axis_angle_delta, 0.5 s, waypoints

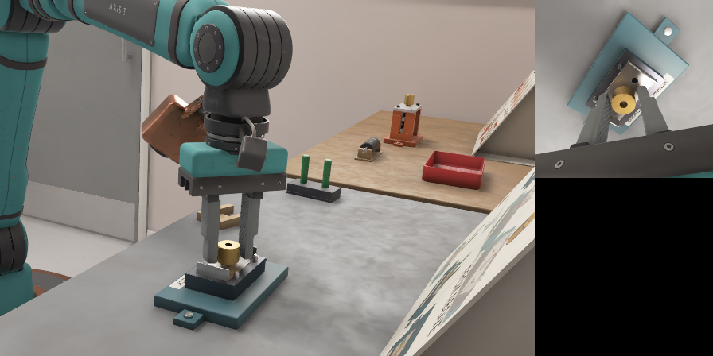R 843 -191 52, 0 0 -100, -50 -86 0, 33. Camera 1193 -693 307, -50 82 -26, 84 54 8

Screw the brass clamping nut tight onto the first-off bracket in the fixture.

position: 0.0 0.0 0.0; rotation: 0.02 0.05 -1.00 2.2; gripper: 0.0
